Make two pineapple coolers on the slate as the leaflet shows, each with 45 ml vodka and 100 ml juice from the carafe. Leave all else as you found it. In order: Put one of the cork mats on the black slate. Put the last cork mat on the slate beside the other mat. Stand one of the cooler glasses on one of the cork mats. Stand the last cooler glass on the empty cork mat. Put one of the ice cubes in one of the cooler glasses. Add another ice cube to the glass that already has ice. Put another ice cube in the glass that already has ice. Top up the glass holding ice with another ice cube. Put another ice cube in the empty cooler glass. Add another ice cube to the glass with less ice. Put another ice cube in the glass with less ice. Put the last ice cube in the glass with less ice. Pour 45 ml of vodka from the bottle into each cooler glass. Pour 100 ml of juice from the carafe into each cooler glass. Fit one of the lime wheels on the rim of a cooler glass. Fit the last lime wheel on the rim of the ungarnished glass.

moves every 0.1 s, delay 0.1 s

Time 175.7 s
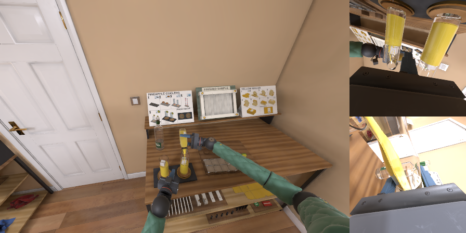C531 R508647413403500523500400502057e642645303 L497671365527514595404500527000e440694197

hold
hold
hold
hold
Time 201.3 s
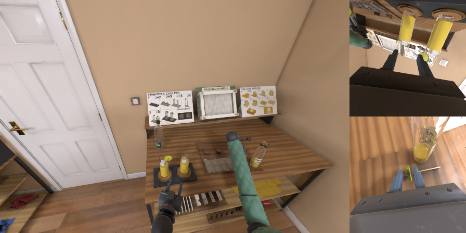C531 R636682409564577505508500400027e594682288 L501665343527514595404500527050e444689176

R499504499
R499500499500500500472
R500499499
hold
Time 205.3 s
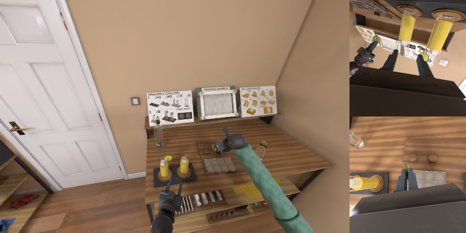C531 R569652399476577560593499538005e632669268 L501665344527514595404500527050e444689177

R475491492500480500500
R475492492500480500500e508491514
R475491492500480500500e505492515
R475491491500481500500
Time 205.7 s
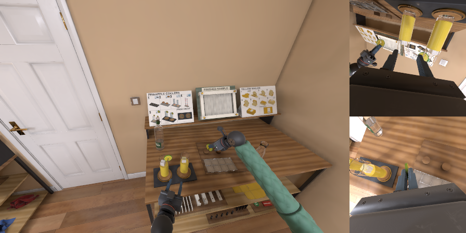C531 R558648395460577550578500563005e637665272 L501664344527514595404500527050e444689177

R476491491500481500500
R476492490500480500500
R477491491500480500500
R477491491499481500500e498495520
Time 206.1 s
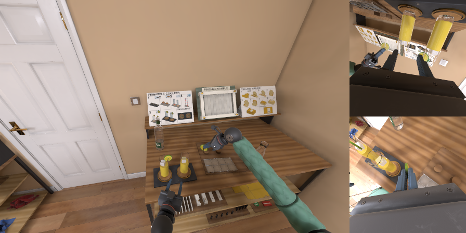C531 R548646392447577536556499583005e639661280 L501665344527514595404500527050e444689177

R476491491500481501500
R476492490500481501500
R477491490500480500500
R478491490500481500500
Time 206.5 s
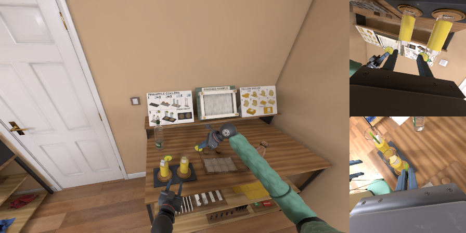C531 R538643388438576519530500596005e638658288 L501665344527514595404500527050e444689177

R478491490500481500500
R478491490500481500500
R480493491500482500500e486498524
R482495492500484500500e486500520
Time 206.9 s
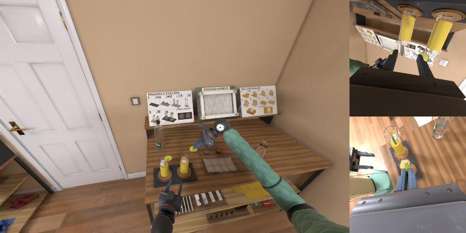C531 R528639384436577501501500600005e635655299 L501665344527514595404500527050e444689177

R487500494500488500500e490500513
R493505496500494500500e494501504
R497507497500498500500
R498508497
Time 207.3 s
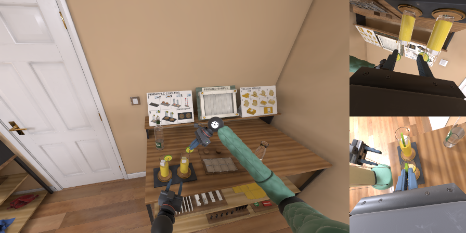C531 R523640382437576489483500599005e631655304 L501664343527514595404500527050e445689176

R499505498
R499501499
hold
R499499499
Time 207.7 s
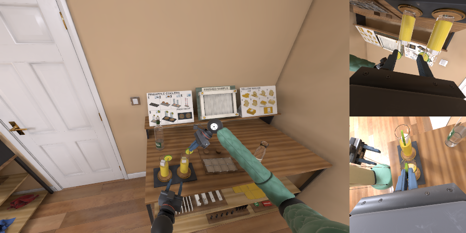C531 R523643382437576489482500598005e630656303 L501664343527514595404500527050e444689176

hold
hold
R500502499
R500505500
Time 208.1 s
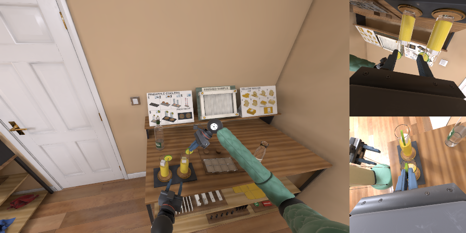C531 R523643382437577489483500598005e631656303 L501664343527514595404500527050e444689176

R500506500
R499505499
R499503498
hold
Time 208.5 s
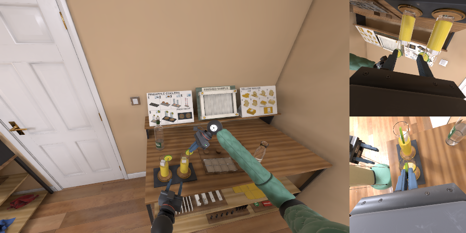C531 R523646382437577489483500598005e631657302 L501664343527514595404500527050e444689176

R499498499
hold
hold
hold
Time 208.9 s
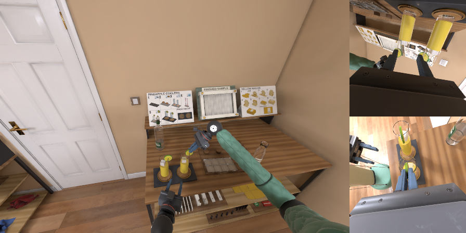C531 R523646382437577489483500598005e631657301 L501664343527514595404500527050e444689176

R499505499
R499511499
R499512498
R500509498
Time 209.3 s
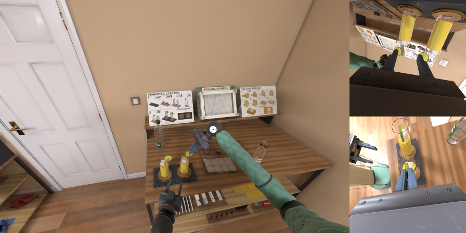C531 R523649382437577489482500598005e631657300 L501664343527514595404500527050e444689176

R500505499
R499501499500500500518
hold
hold
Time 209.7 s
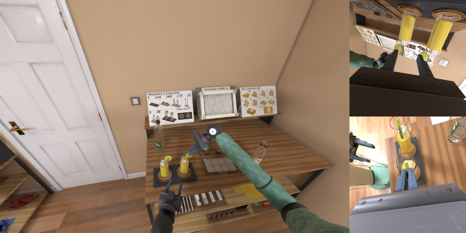C531 R523652382436576489482500598005e631658299 L501664343527514595404500527050e444689176

hold
R500497499
R500491499
R500484498
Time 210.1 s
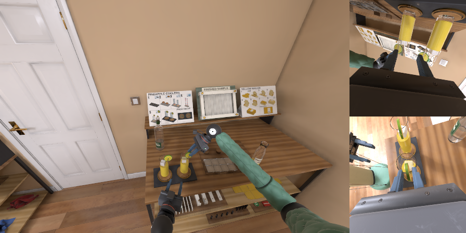C531 R523652382436576489483500598023e631658299 L501664343527514595404500527050e444689176

R505475494e503494505
R513469488500500500540e510491501
R526474480500500500540e522489489
R536481473500500500540e532487475
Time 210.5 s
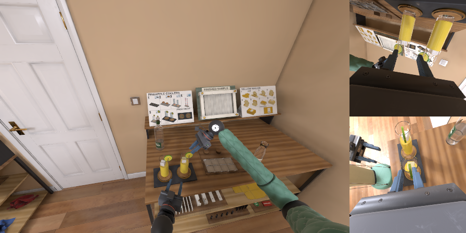C531 R526643380437576489483500599023e633655300 L501665343527514595404500527050e444689176

R540485470500500500537e534486469
R539486470e533485467
R538487471e530485466
R534488474e525486468
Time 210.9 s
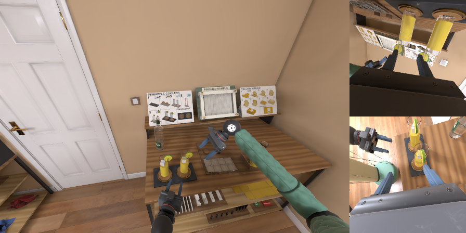C531 R542635369437577489483500599079e648649287 L501664344527514595404499528050e444689177

R524491481
R514494488
R506497495
hold
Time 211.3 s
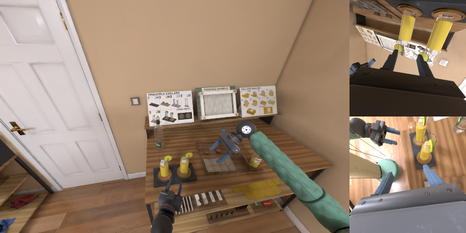C531 R554632361437577489483500599079e656645277 L501665344527514595404500528050e443689177

hold
R499498498
hold
hold
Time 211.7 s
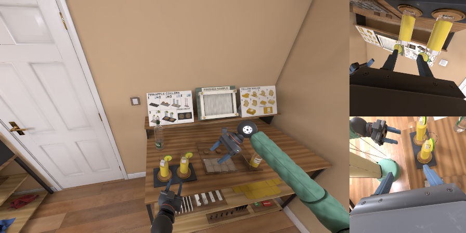C531 R554632360437576489483500598079e656645276 L501665344527514595404500527050e444689177

hold
R499499499
hold
hold
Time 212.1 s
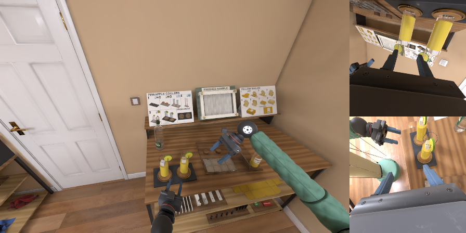C531 R554632360437577489483500598079e656645276 L501665344527514595404500527050e444689177

hold
hold
hold
hold
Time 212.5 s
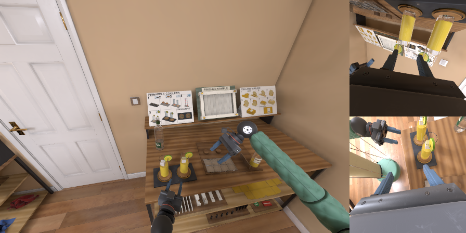C531 R554632360437576489483500598079e656645276 L501665344527514595404500527050e444689177

hold
hold
hold
hold
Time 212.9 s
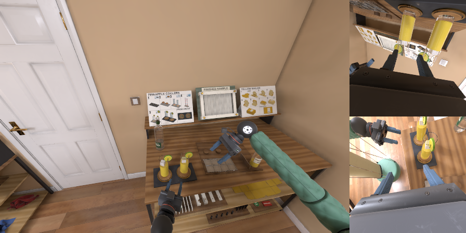C531 R554632360437576489483500598079e656645276 L501665344527514595404500527050e444689177

done
